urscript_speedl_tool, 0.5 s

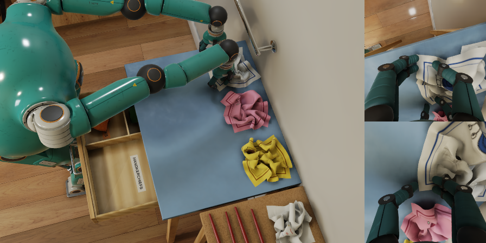R 217 1399 795, 1 100 1, 81 -1 59, 27, tips 0 -23 146, 12 22 147, -12 22 147. L 193 1403 936, 4 100 0, 100 -4 -5, 27, tips 0 23 145, 12 -21 146, -12 -21 146. Base. Camera 2180, 4 91 41, 100 -5 0

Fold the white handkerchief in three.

speedl(in_tool([0.001, -0.004, 0.002, 0.00, 0.00, 0.00]), a=5) # right
rq_move(238) # right
set_thumb([0.000, 0.022, 0.000]) # right
set_index([0.000, -0.018, 0.000]) # right
set_middle([0.000, -0.020, 0.000]) # right
speedl(in_tool([0.000, -0.011, -0.001, 0.04, 0.00, 0.00]), a=5) # left
rq_move(228) # left
set_thumb([0.000, -0.015, 0.000]) # left
set_index([0.000, 0.019, -0.001]) # left
set_middle([0.000, 0.017, 0.000]) # left
set_base([0.000, 0.000, 0.000])
